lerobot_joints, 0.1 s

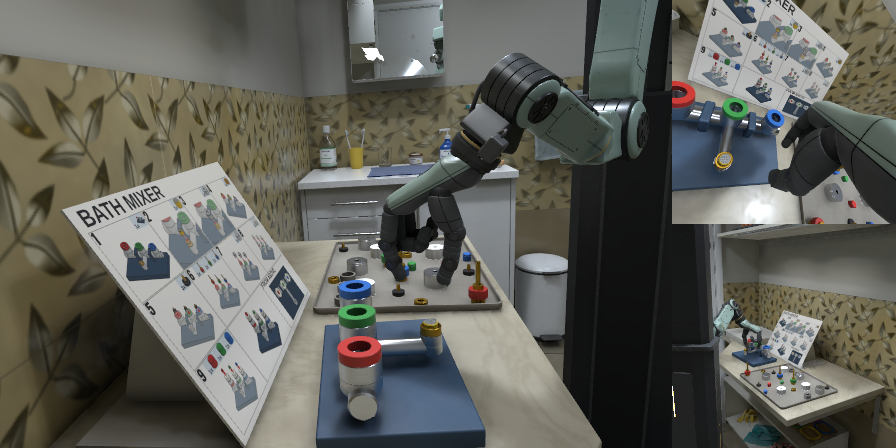R joints 7 9 99 -35 -95 66, 557 -170 115, 0 1 -100, 17 -99 0, 26, tips 19 25 148, 20 88 150, 8 52 89, -13 49 79. Torso joints 753. Base. Camera 1104 140 337, -75 -62 -23, -63 78 -7
{"j1.pos": 6.9, "j2.pos": 9.4, "j3.pos": 99.2, "j4.pos": -35.0, "j5.pos": -95.1, "j6.pos": 65.8, "grip.pos": 23, "thumb_x.pos": 19.5, "thumb_y.pos": 24.8, "thumb_z.pos": 148.3, "index_x.pos": 19.7, "index_y.pos": 87.5, "index_z.pos": 149.9, "middle_x.pos": 7.8, "middle_y.pos": 52.5, "middle_z.pos": 89.5, "ring_x.pos": -13.3, "ring_y.pos": 48.6, "ring_z.pos": 79.5, "t1.pos": 753.2, "forward.pos": 0.0, "left.pos": 0.0, "turn_left.pos": 0.0}

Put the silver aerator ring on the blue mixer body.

{"j1.pos": 12.4, "j2.pos": 3.7, "j3.pos": 106.7, "j4.pos": -32.6, "j5.pos": -92.0, "j6.pos": 57.6, "grip.pos": 23, "thumb_x.pos": 19.6, "thumb_y.pos": 24.0, "thumb_z.pos": 148.4, "index_x.pos": 19.5, "index_y.pos": 88.1, "index_z.pos": 149.9, "middle_x.pos": 7.4, "middle_y.pos": 52.7, "middle_z.pos": 89.0, "ring_x.pos": -13.2, "ring_y.pos": 48.7, "ring_z.pos": 79.2, "t1.pos": 753.3, "forward.pos": 0.0, "left.pos": 0.0, "turn_left.pos": 0.0}
